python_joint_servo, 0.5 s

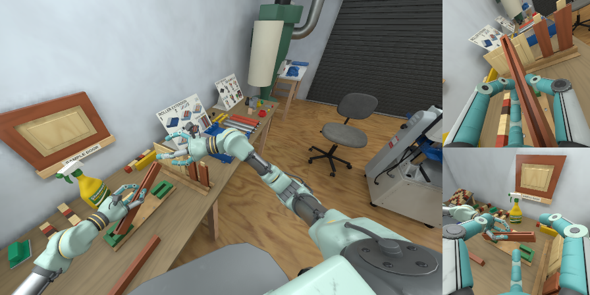R joints 41 27 -32 113 91 -63 118, 541 5 354, 38 89 -23, 77 -45 -46, 89, tips 0 -53 146, 45 26 146, -45 26 147. L joints 19 45 -36 105 -123 20 -111, 569 166 171, 73 -63 -25, -65 -76 -1, 11, tips 0 25 146, 6 -5 143, -6 -5 144. Torso joints 504. Base. Head -21 40. Camera 105 -30 709, 71 -27 -64, -36 -93 0
right.servo_j([0.720, 0.468, -0.552, 1.964, 1.585, -1.093, 2.064])
right.gripper.move(0.089)
right.move_thumb(0.000, -0.053, 0.146)
right.move_index(0.045, 0.026, 0.146)
right.move_middle(-0.045, 0.026, 0.147)
left.servo_j([0.338, 0.778, -0.636, 1.824, -2.145, 0.356, -1.945])
left.gripper.move(0.011)
left.move_thumb(0.000, 0.025, 0.146)
left.move_index(0.006, -0.005, 0.143)
left.move_middle(-0.006, -0.005, 0.144)
torso.move(0.504)
base.move(0.000, 0.000, 0.000)
head.move(-0.366, 0.696)

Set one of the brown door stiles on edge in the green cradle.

right.servo_j([0.720, 0.469, -0.552, 1.965, 1.585, -1.093, 2.066])
right.move_index(0.045, 0.027, 0.146)
right.move_middle(-0.046, 0.026, 0.147)
left.servo_j([0.636, 0.813, -0.927, 1.574, -1.872, 0.627, -2.301])
left.gripper.move(0.008)
left.move_thumb(0.000, -0.006, 0.128)
left.move_index(-0.001, 0.015, 0.133)
left.move_middle(0.002, 0.015, 0.132)
